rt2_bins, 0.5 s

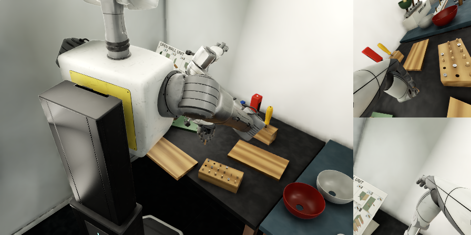R 697 -26 1109, 49 20 -85, 87 -15 47, 104, tips 6 -36 117, 25 138 116, 7 138 116, -12 139 112. L 429 -135 844, 0 0 -100, -58 81 0, 0, tips 17 -40 134, 18 -61 135, 7 -47 74, -11 -44 65. Base. Camera -492 -500 1736, 69 39 -61, 50 -87 0

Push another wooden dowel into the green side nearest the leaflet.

0 128 128 128 128 128 128 0 128 128 128 128 128 128 128 128 128 128 128 128 200 182 112 128 127 137 255 128 128 128 128 128 128 128 128 128 128 128 128 128 128 128
